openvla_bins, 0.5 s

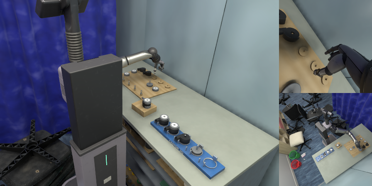R 148 -172 1602, -4 86 51, 74 -31 59, 42, tips 12 2 105, 13 76 105, 5 36 62, -8 34 55. Base. Camera 763, 4 -86 -51

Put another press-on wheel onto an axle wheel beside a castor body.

57 92 183 129 76 97 132 128 128 128 128 128 128 128 128 128 128 128 128 128 128 128
